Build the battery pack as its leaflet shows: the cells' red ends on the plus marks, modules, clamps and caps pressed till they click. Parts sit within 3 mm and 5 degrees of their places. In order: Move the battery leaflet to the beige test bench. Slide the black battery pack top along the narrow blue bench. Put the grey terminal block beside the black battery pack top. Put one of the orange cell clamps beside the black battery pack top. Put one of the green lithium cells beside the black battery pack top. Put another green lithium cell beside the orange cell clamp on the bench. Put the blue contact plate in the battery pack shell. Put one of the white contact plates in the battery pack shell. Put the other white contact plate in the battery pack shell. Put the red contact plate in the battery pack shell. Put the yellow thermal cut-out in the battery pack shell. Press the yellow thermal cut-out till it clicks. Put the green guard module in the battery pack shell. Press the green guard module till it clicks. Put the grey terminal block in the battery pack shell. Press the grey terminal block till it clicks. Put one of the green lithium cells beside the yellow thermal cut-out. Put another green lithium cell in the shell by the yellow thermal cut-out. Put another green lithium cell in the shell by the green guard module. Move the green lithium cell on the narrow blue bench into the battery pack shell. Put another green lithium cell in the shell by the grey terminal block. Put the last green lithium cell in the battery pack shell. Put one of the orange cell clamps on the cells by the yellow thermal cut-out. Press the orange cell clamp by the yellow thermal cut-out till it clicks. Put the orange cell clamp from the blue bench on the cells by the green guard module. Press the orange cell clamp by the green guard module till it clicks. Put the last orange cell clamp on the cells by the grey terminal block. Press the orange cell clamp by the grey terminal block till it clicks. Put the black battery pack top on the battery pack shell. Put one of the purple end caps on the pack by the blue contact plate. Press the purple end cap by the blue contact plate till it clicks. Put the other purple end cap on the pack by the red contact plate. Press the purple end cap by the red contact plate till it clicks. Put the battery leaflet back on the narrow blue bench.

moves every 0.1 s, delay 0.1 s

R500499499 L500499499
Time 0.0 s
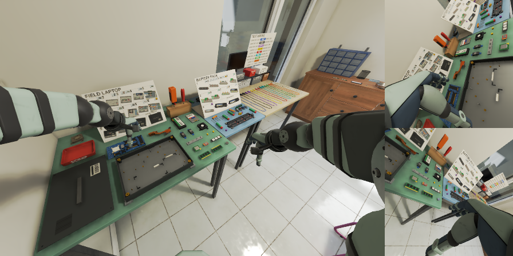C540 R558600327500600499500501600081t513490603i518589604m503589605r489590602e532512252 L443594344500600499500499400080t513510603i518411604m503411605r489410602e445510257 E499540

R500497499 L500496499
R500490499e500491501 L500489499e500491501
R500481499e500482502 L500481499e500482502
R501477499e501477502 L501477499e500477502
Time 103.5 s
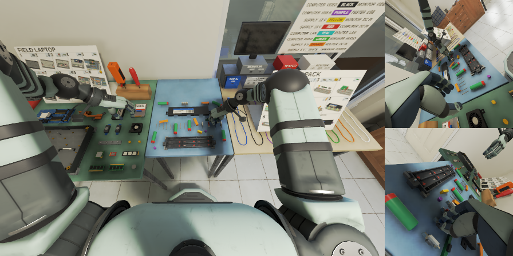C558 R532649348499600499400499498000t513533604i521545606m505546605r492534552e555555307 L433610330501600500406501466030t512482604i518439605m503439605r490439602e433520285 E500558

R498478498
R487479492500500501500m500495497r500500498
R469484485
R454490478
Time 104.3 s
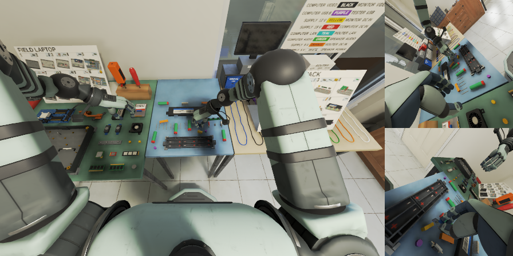C558 R507640336499600499400499498000t513533604i521544606m505546605r492535548e540541300 L433610330501600500406501466030t512482604i518439605m503439605r490439602e434520285 E500558

R447500474r500501499e497492495
R447499474e497497498
R447499474e495502500
R451501476e493507502
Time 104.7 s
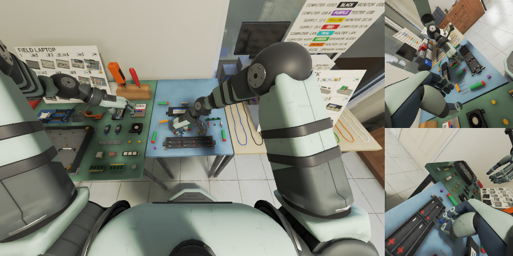C558 R484640326499600499400499497000t513533604i521544606m505546605r492536547e537537298 L433610330501600500406501466030t512482604i518439605m503439605r490439602e434520285 E500558

R459503480e493511504
R473506487e497513506
R488510493e501515508
R498510498
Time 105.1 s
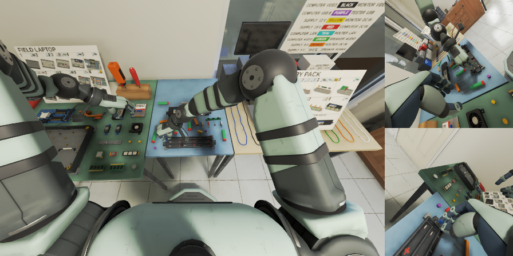C558 R469642319499600499400499497000t513533604i521544606m505546605r492536547e535541299 L433610330501600500406501466030t512482604i518439605m503439605r490439602e434520285 E500558

R501505499501501501500
hold
R501499498500500500500
R501499499
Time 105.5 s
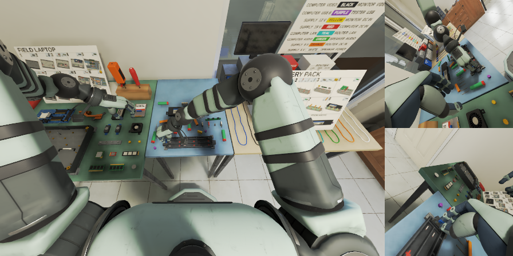C558 R468644319498600500400498498000t513533604i521544606m505546605r492536547e535543300 L433610330501600500406501466030t512482604i518439605m503439605r490439602e434520285 E500558

hold
hold
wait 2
R502499499
hold
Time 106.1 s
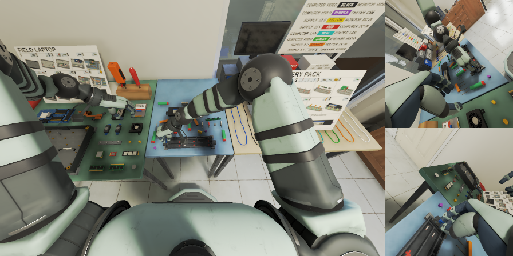C558 R469644319499600499400499498000t513533604i521544606m505546605r492536547e535543300 L433610330501600500406501466030t512482604i518439605m503439605r490439602e434520285 E500558

hold
hold
R501500499500503501500
R501500499500507503500
R501501498499508504500
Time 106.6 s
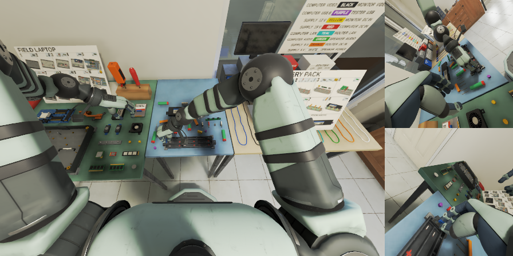C558 R469644319498600499400498501000t513533604i521544606m505546605r492536547e536543301 L433610330501600500406501466030t512482604i518439605m503439605r490439602e434520285 E500558

R501501498499507504500
R501500499500505502500
R501499499500502501500
hold
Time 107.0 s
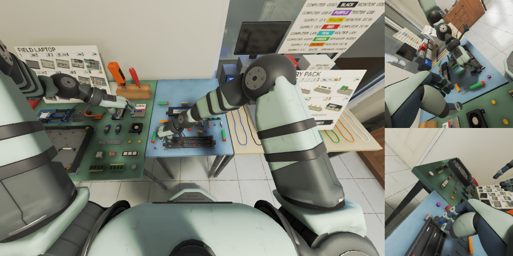C558 R469645319494600499401494510000t513533604i521544606m505546605r492536547e538544301 L433610330501600500406501466030t512482604i518439605m503439605r490439602e434520285 E500558

Rt504512496i497492497
hold
R501500499501500499500
R501501499502501497500
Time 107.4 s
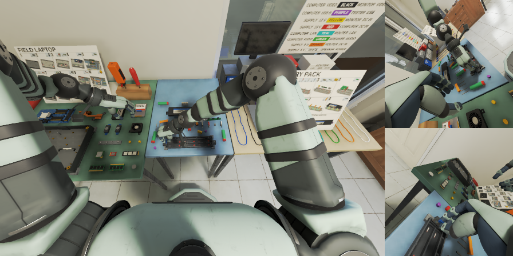C558 R469645319493600499401494509000t514533604i520544606m505545604r492536547e538544301 L433610330501600500406501466030t512482604i518439605m503439605r490439602e434520285 E500558

R500504498
R500506498
R501508499
R501507500
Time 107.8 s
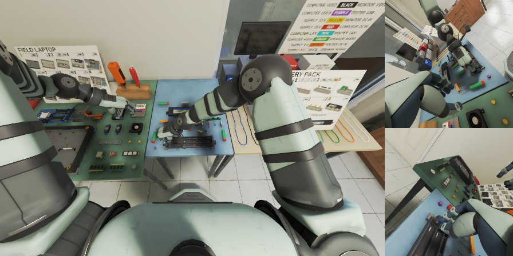C558 R469647318496600500401496510000t514533604i520544606m505545604r492536547e536544301 L433610330501600500406501466030t512482604i518439605m503439605r490439602e434520285 E500558

hold
R502503499
hold
Rt502513495
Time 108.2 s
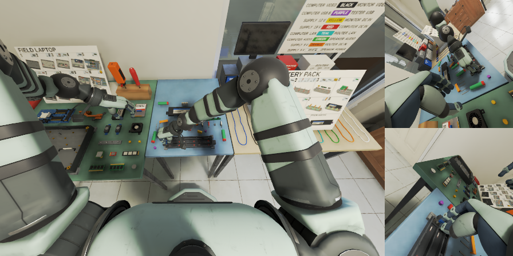C558 R468648319496600501401496510000t514533604i520544606m505545604r492536547e536545302 L433610330501600500406501466030t512482604i518439605m503439605r490439602e434520285 E500558

Rt501510497i498494498m500496499
R503502499t501503499i499498499m500499499
Rt500499500i500500499m500500499
Ri500501500m500501500
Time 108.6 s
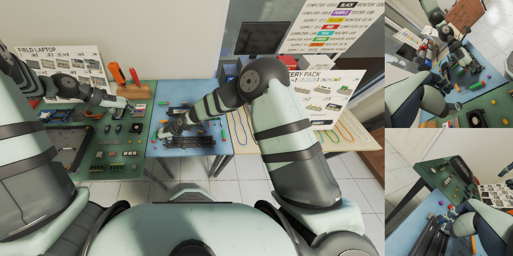C558 R469648319496600500401496510000t513532604i520545606m505546604r492536547e536545302 L433610330501600500406501466030t512482604i518439605m503439605r490439602e434520285 E500558

R502501499t500499500m500501500
Ri500501500m500501500
Rt501498500i500502500m500503500
hold
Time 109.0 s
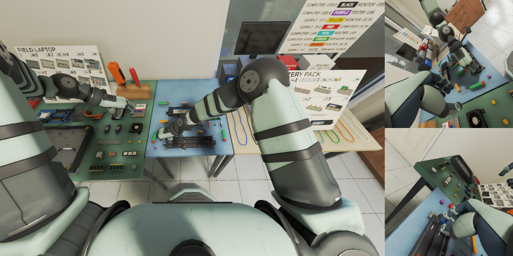C558 R469648318496600500401496510004t513530605i520546606m505547604r492536547e536546302 L433610330501600500406501466030t512482604i518439605m503439605r490439602e434520285 E500558

Rt500499500i500502500r500500501
Ri500503500m500500501r500499502
Rm500499500
Ri500503500
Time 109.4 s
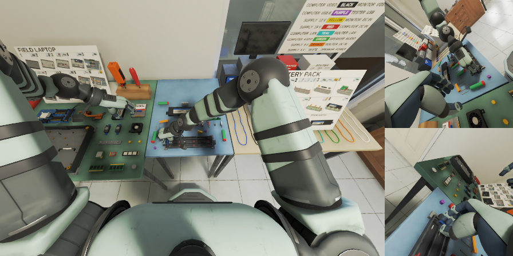C558 R469648318496600500401496510007t514529605i520547605m505549605r492535548e536546302 L433610330501600500406501466030t512482604i518439605m503439605r490439602e434520285 E500558

hold
Ri500503500
hold
Ri500503501
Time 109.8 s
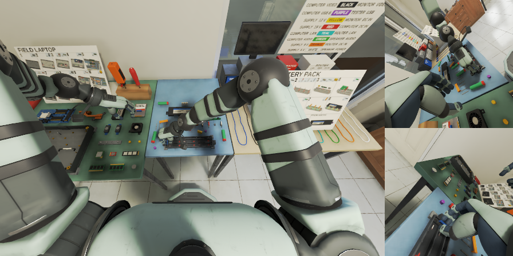C558 R469648318496600500401496510007t513529605i520548605m505549604r492535549e536546302 L433610330501600500406501466030t512482604i518439605m503439605r490439602e434520285 E500558

Ri501504501
Ri501504502
hold
hold
hold
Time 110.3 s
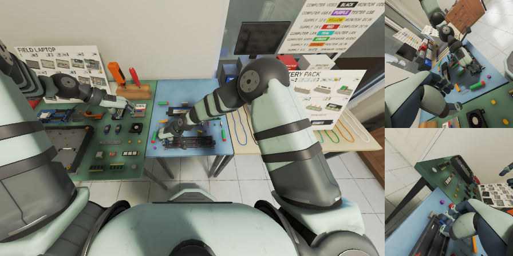C558 R469648318496600500401496510007t513529605i520549605m505549604r492535549e536546302 L433610330501600500406501466030t512482604i518439605m503439605r490439602e434520285 E500558

hold
Ri500504501
hold
R501492500
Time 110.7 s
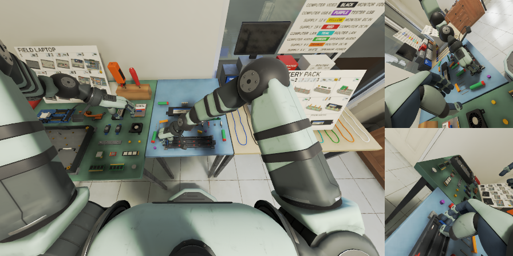C558 R469648318496600500401496510007t513529605i520549606m505549604r492535549e536546302 L433610330501600500406501466030t512482604i518439605m503439605r490439602e434520285 E500558

R502481500
R515477506501499500500
R534481513i500500499r500500502
R551488520500498500500i500498499m500500501r500499504
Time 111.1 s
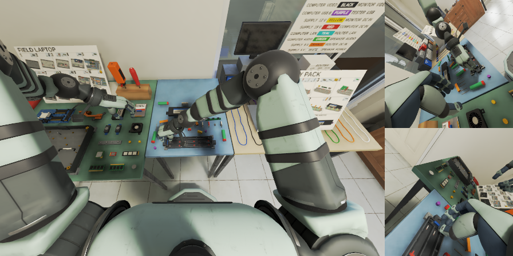C558 R471643319496600501401496509009t513529605i520552607m505549604r492535549e539541300 L433610330501600500406501466030t512482604i518439605m503439605r490439602e434520285 E500558

R560495523499497499500i500498499m500501501r500499505
R562498524499497499500t499500500
R562499524500497499500i500499500r500500502
R561499524500497499500r500500501
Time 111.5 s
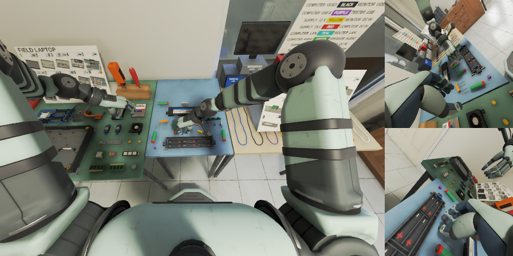C558 R494640329497600500400497506008t513529605i520550605m505549605r492534554e554538300 L433610330501600500406501466030t512482604i518439605m503439605r490439602e433520285 E500558

R562499524500497499500r500500501
R562500524499497499500
R562500524499497499500
R557500522500497499500
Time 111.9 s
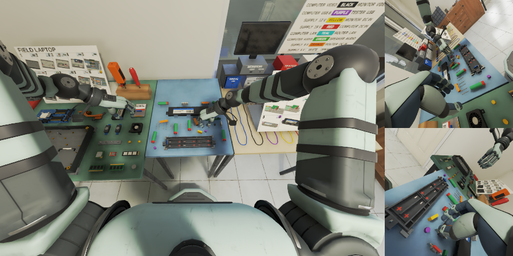C558 R520640340498600500400498502008t513529605i520550606m505550605r492534555e568540300 L433610330501600500406501466030t512482604i518439605m503439605r490439602e433520285 E500558

R549501519500497499500
R533506513
R515512506
R503511501
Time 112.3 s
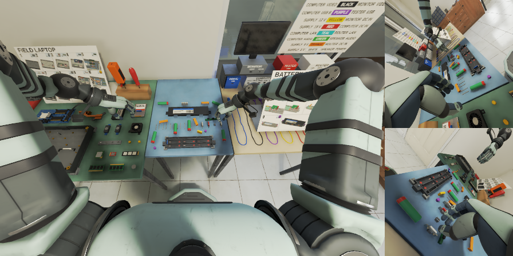C558 R540641348499600499400499498008t513529605i520550606m505550605r492534555e577546300 L433610330501600500406501466030t512482604i518439605m503439605r490439602e433520285 E500558

hold
hold
R500499498
hold
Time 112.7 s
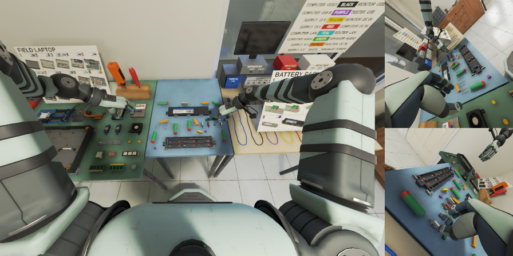C558 R541644348499600499400499498008t513529605i520550606m505550605r492534555e577549301 L433610330501600500406501466030t512482604i518439605m503439605r490439602e433520285 E500558

R500503498t500497500i500503500m500504500
R499509498500499500500t500496500i500504500
R499513498
R499513498
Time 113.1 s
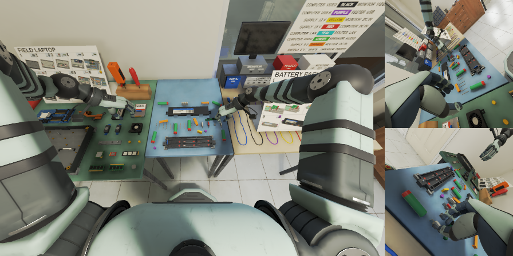C558 R541646348499600499400499498013t512527605i520552606m505552605r492534555e577550302 L433610330501600500406501466030t512482604i518439605m503439605r490439602e433520285 E500558

R500510498
hold
R500500499
hold
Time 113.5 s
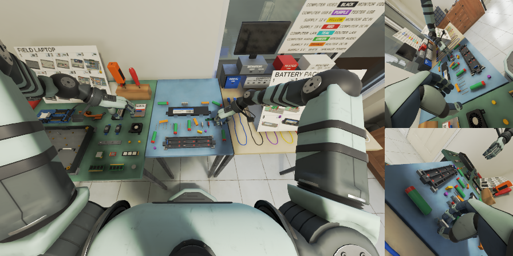C558 R541650348499600499400499497016t512525605i520554606m505553605r492534555e576553303 L433610330501600500406501466030t512482604i518439605m503439605r490439602e433520285 E500558

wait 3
R499499499
hold
hold
Rt500501500i500499500m500499500
Rt500504500i500495500m500496500
Rt500505500i500494500m500495500
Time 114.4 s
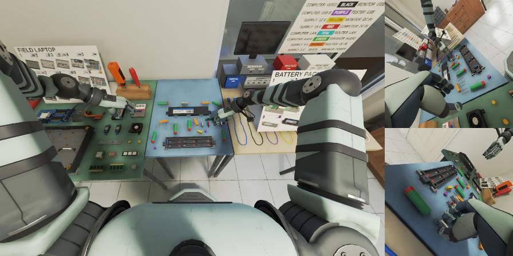C558 R540650348499600499400499497016t512525605i520554606m505553605r492534555e576553303 L433610330501600500406501466030t512482604i518439605m503439605r490439602e433520285 E500558

Rt500505500i500494500m500495500
Rt500505500i500493500m500494500
Rt500505500i500493500m500495500
Rt500505500m500494500
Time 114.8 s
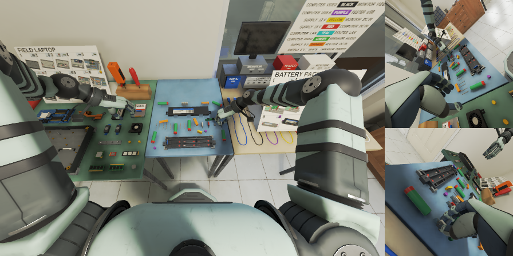C558 R540650348499600499400499497004t513531605i520547606m505547606r492534555e576553303 L433610330501600500406501466030t512482604i518439605m503439605r490439602e433520285 E500558

Rt500504498i499496498m500498498
Rt501509496i498496498m499497497r500500498
Rt502515494i498494497m499496496
Rr500500497
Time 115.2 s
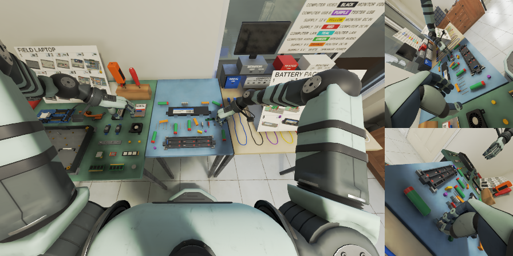C558 R540650348499600499400499497000t512531605i520543606m506545605r492534555e576553303 L433610330501600500406501466030t512482604i518439605m503439605r490439602e433520285 E500558

R501496499t502514495m500496498
R501491499r500500498
R500483498r500500498e504490495
R498476497
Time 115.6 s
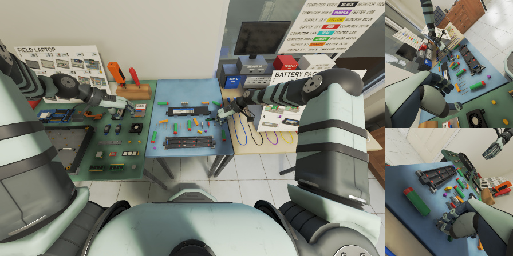C558 R540649347499600499400499497000t512532604i520543606m505545604r492534552e576552302 L433610330501600500406501466030t512482604i518439605m503439605r490439602e433520285 E500558

R485477490t502513495i498496498r500500498
R466484481
R452492474r500500498
R447497470
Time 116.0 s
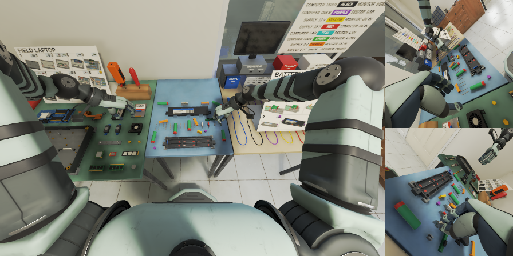C558 R533640344499600499400499497000t511532604i519542605m506545605r492534549e574543300 L433610330500600500406500466030t512482604i518439605m503439605r490439602e433520285 E500558

R446499469
R446499469r500501499
R446500469
R446500469501501501500
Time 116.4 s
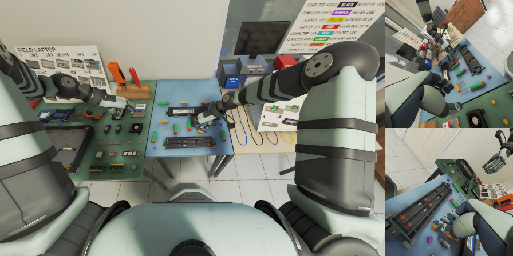C558 R511640332500600499400499497000t511532604i519542605m506545605r492534548e563537299 L433610330501600500406501466030t512482604i518439605m503439605r490439602e433520285 E500558

R451501472
R459502476t504513495m499494497r499501499
R473506484
R488511492
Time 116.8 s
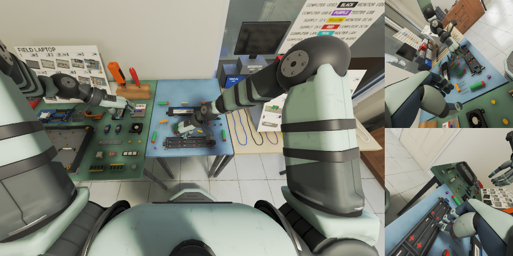C558 R491640320499600500400499498000t511532604i519542605m506545605r492535547e550536299 L433610330501600500406501466030t512482604i518439605m503439605r490439602e434520285 E500558

R499510498
R502505500500500500500
hold
hold
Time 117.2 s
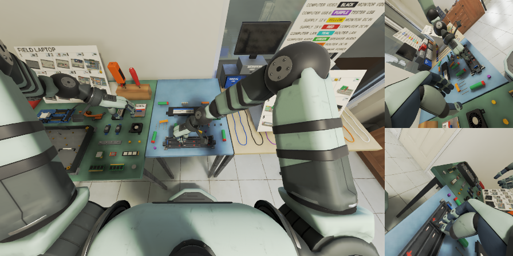C558 R487644319499600500400499498000t512532604i519542605m505545605r491536547e547539300 L433610330501600500406501466030t512482604i518439605m503439605r490439602e434520285 E500558

hold
R501499499500503501500e506503502
R501500499499507502500
R500500498499509503500
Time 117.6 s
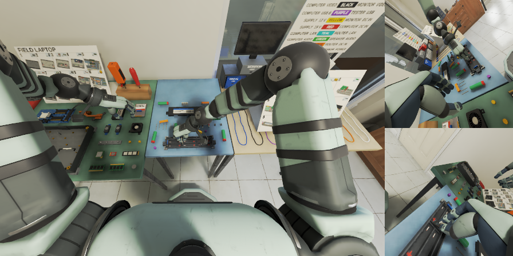C558 R487644319499600500400499499000t512532604i519542605m505545605r491536547e548539300 L433610330501600500406501466030t512482604i518439605m503439605r490439602e434520285 E500558

R500500498499508503500
R500501499499507503500
R500502499499506502500
R501502499500504501500i500497498m500495498
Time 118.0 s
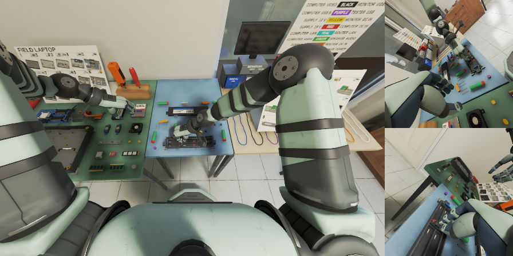C558 R487644318495600498401495511000t512532604i519542605m505545605r491536547e550540301 L433610330501600500406501466030t512482604i518439605m503439605r490439602e434520285 E500558

hold
hold
hold
R501500499500501500500
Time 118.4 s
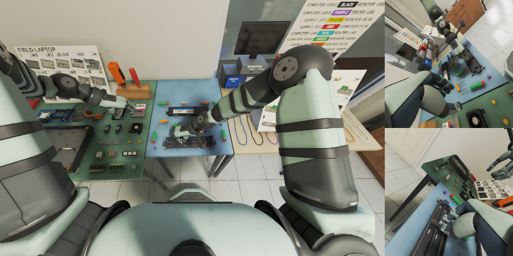C558 R487645318494600498401494515000t512532604i520542605m506545605r491536547e550540301 L433610330501600500406501466030t512482604i518439605m503439605r490439602e434520285 E500558

R501501499
R501503499
R501506500
R501507499
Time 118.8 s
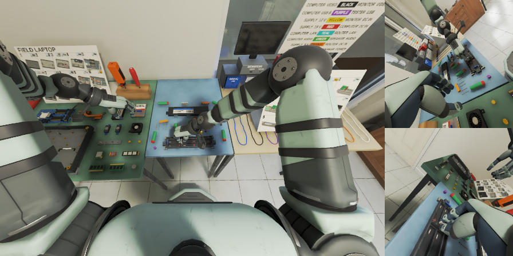C558 R487646318494600498401494515000t512532604i520542605m506545605r491536547e550541302 L433610330501600500406501466030t512482604i518439605m503439605r490439602e434520285 E500558

R501507499
R500504499
hold
hold
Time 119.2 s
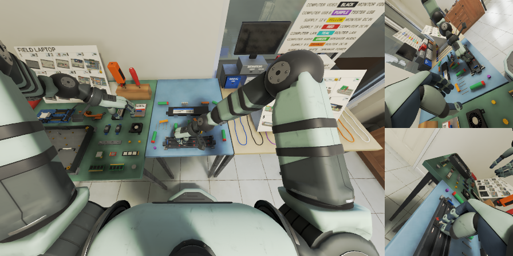C558 R487648318494600498401494515000t512532604i520542605m506545605r491536547e550543303 L433610330501600500406501466030t512482604i518439605m503439605r490439602e434520285 E500558

hold
hold
hold
hold
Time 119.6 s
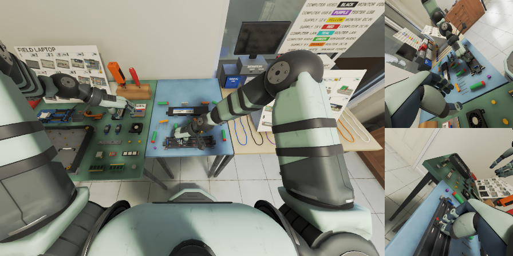C558 R487648318494600498401494515000t512532604i520542605m506545605r491536547e550543303 L433610330501600500406501466030t512482604i518439605m503439605r490439602e434520285 E500558

hold
hold
hold
hold
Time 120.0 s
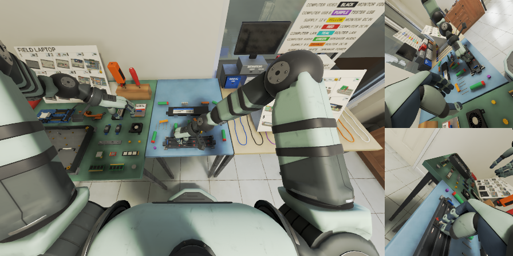C558 R487648318494600498401494515000t512532604i520542605m506545605r491536547e550543303 L433610330501600500406501466030t512482604i518439605m503439605r490439602e434520285 E500558

hold
hold
Rt503509497i500499500m499496498
Rt501502500m500499500
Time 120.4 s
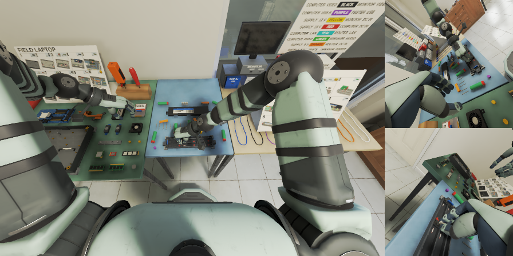C558 R487648318494600498401494515000t512532604i520542606m506545605r491536547e550543303 L433610330501600500406501466030t512482604i518439605m503439605r490439602e434520285 E500558

Rt500499500i500501500m500501500
hold
Rt500499499m500501499
Rt500499500i500502501m500501500
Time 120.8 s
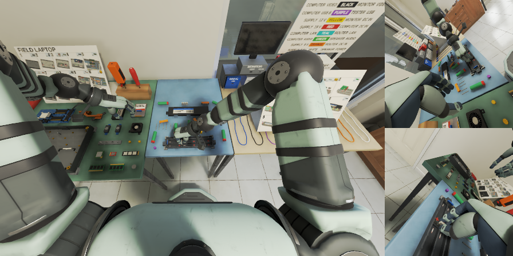C558 R487648318494600498401494515002t512530605i520542606m506546605r491536547e550543303 L433610330501600500406501466030t512482604i518439605m503439605r490439602e434520285 E500558

Rt500497500i500507501m500504500
Rt501495500i500510500m500505500r500499503
Rt501494500i500511499m500504500r501498505
Rt501495500i501508499r501498507
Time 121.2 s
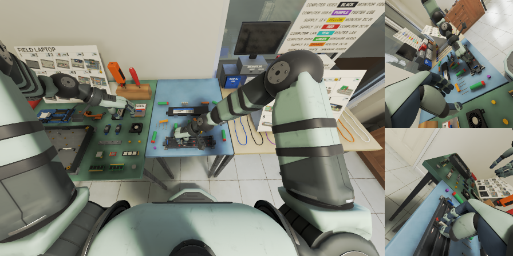C558 R487648318494600498401494515008t512527604i520546607m506550605r491536547e550543303 L433610330501600500406501466030t512482604i518439605m503439605r490439602e434520285 E500558

Rt501496500i500503499
Ri500499500r500500504
hold
Rt501499500
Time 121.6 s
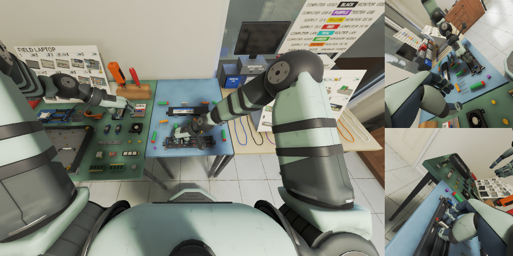C558 R487648318494600498401494515017t513523604i520553605m506552605r492534554e550543303 L433610330501600500406501466030t512482604i518439605m503439605r490439602e434520285 E500558

Rt500500501
Rt500501501
hold
Rt500501500
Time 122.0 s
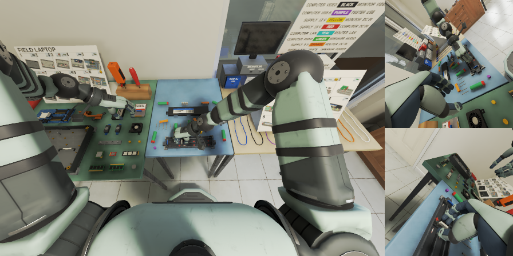C558 R487648318494600498401494515017t513523605i520552605m506552605r492534555e550543303 L433610330501600500406501466030t512482604i518439605m503439605r490439602e434520285 E500558

Rt500501500
Rt500502500
hold
hold
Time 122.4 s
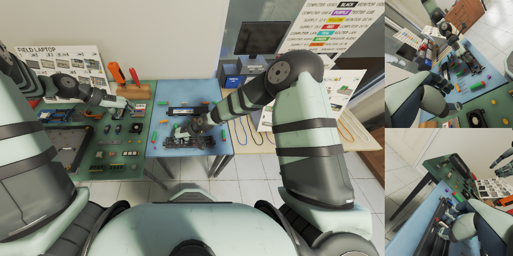C558 R487648318494600498401494515016t513523605i520552605m506552605r492534555e549543303 L433610330501600500406501466030t512482604i518439605m503439605r490439602e434520285 E500558

hold
Rt500502499
hold
hold
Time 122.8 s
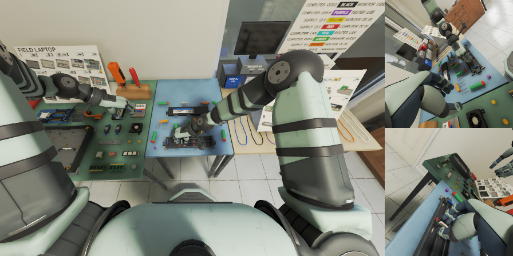C558 R487648318494600498401494515015t513524605i520552605m506552605r492534555e549543303 L433610330501600500406501466030t512482604i518439605m503439605r490439602e433520285 E500558

R501500499
hold
Rt499500500
Rt499499500
